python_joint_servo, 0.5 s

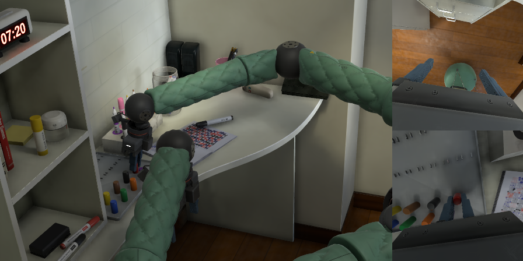R joints 93 30 -96 83 84 -77 50, 941 -106 781, 20 1 -98, 7 -100 0, 18. L joints 89 53 -80 126 94 -98 74, 613 188 865, 0 0 -100, 0 -100 0, 110. Torso joints 462. Base. Camera 9 1191 1768, 42 -77 -49, -89 -45 -7
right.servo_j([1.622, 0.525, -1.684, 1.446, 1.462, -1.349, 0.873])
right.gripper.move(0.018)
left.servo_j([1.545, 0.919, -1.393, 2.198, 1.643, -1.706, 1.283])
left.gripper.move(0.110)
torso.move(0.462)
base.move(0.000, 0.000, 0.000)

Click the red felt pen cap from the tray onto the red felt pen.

right.servo_j([1.638, 0.530, -1.670, 1.448, 1.473, -1.371, 0.867])
right.gripper.move(0.000)
